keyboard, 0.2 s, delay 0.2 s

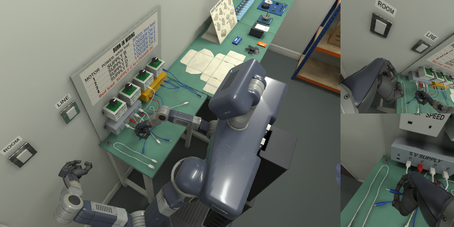R -143 1156 654, -13 88 -45, -83 15 53, 0, tips 18 36 106, 20 56 108, 7 45 63, -10 41 57, -22 42 51. L -325 845 366, 37 48 79, 93 -26 -28, 11, tips 17 -28 106, 17 -66 108, 7 -43 74, -10 -40 66, -21 -39 60. Base. Camera 1216, 2 81 59, 100 -2 0

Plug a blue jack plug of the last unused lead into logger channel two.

R> d31 r21 w28 k1 e10 l3
